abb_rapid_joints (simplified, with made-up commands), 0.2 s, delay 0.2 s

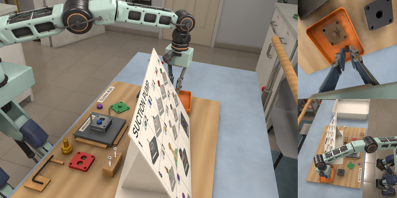R joints -20 69 16 30 -14 82 -56, 666 286 57, -1 1 -100, -99 11 1, 15. Torso joints 279. Base. Camera 778 -587 569, -20 82 -54, 96 27 6
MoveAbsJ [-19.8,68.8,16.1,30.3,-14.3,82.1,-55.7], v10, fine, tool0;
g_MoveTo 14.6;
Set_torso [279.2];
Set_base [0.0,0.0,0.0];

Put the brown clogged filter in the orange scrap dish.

MoveAbsJ [-19.6,68.4,16.0,31.7,-14.4,80.9,-55.4], v30, fine, tool0;
g_MoveTo 25.7;
